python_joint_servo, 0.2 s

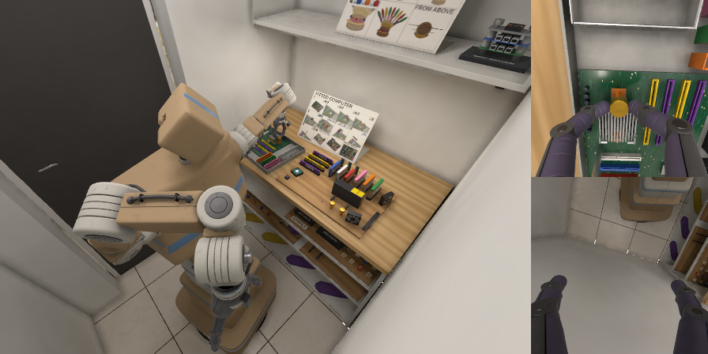R joints 153 4 -145 69 -85 71 35, 404 -243 379, 0 0 -100, 0 100 0, 126, tips 0 -74 146, 0 74 147. L joints -29 108 -117 69 65 25 -165, -65 733 71, 0 -1 -100, -23 -97 1, 21, tips 0 19 146, 0 -19 147. Torso joints 480. Base. Camera 560 -347 953, -40 59 -70, 84 54 -3
right.servo_j([2.662, 0.069, -2.535, 1.206, -1.482, 1.240, 0.616])
right.gripper.move(0.126)
right.move_thumb(0.000, -0.074, 0.146)
right.move_index(0.000, 0.074, 0.147)
left.servo_j([-0.501, 1.878, -2.041, 1.204, 1.140, 0.442, -2.872])
left.gripper.move(0.021)
left.move_thumb(0.000, 0.019, 0.146)
left.move_index(0.000, -0.019, 0.147)
torso.move(0.480)
base.move(0.000, 0.000, 0.000)

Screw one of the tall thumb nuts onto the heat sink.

right.servo_j([2.662, 0.068, -2.536, 1.205, -1.481, 1.240, 0.616])
left.servo_j([-0.498, 1.878, -2.041, 1.204, 1.136, 0.444, -2.866])
left.gripper.move(0.027)
left.move_thumb(0.000, 0.023, 0.146)
left.move_index(0.000, -0.021, 0.146)
